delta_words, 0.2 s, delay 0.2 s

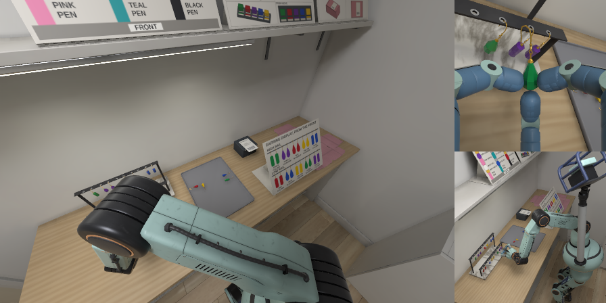R -334 646 343, -6 34 94, 99 -6 9, 12, tips 0 -15 133, 13 8 132, -11 6 131. Base. Camera 739, 0 69 72, 100 0 0

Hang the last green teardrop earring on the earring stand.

R left 44 down 15 away 20 tipaway 5 ccw 4 tipleft 5 close 3t500501498i498498499m500500500 B500500500
